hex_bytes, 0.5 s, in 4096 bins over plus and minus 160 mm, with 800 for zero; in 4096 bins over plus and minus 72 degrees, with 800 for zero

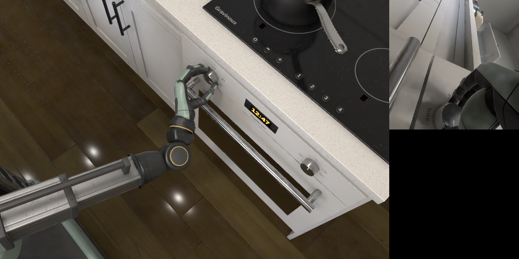R 33 817 502, 77 2 63, -60 -28 75, 32, tips 15 23 124, 21 71 126, 4 70 125, -12 64 122. Camera 1634, 0 92 40, 100 0 0

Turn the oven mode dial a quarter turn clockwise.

8077F07DF800800800A537C261D8C280E94C8697FA8AD837800800800
